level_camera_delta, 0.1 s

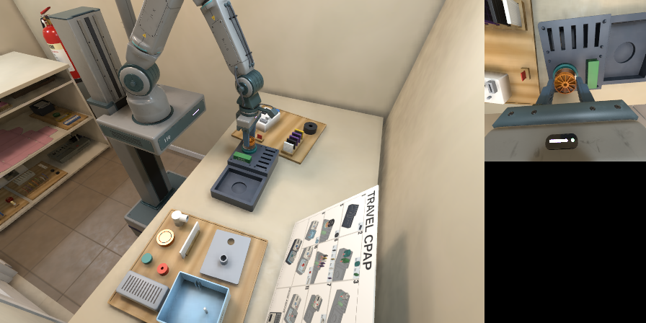R 14 569 683, 0 100 0, -42 0 -91, 42. Base. Camera 679, -2 71 70, 100 2 0

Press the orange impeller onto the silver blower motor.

R500508500500500500490 B500500500
